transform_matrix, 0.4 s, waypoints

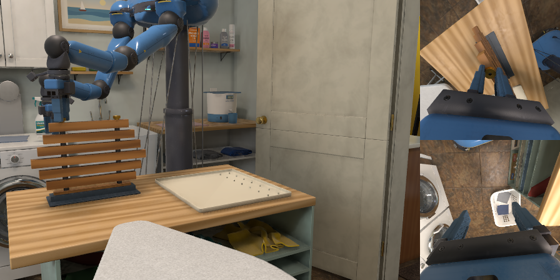R 562 -18 1016, 0 0 -100, 7 100 0, 94. L 685 430 1121, 0 0 -100, -80 -59 0, 25. Base. Camera 1156 1673 1245, -66 -73 -16, -74 67 0
right matrix: -0.998 0.070 -0.003 0.562 0.070 0.998 0.000 -0.018 0.003 0.000 -1.000 1.016; gripper: 0.094
left matrix: 0.594 -0.804 -0.001 0.685 -0.804 -0.594 0.001 0.430 -0.001 0.000 -1.000 1.121; gripper: 0.025
base: 0.000 0.000 0.000

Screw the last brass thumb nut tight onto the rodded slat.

right matrix: -0.998 0.070 -0.003 0.562 0.070 0.998 0.000 -0.018 0.003 0.000 -1.000 1.015
left matrix: -0.251 -0.968 0.000 0.685 -0.968 0.251 0.002 0.430 -0.002 0.000 -1.000 1.121; gripper: 0.000
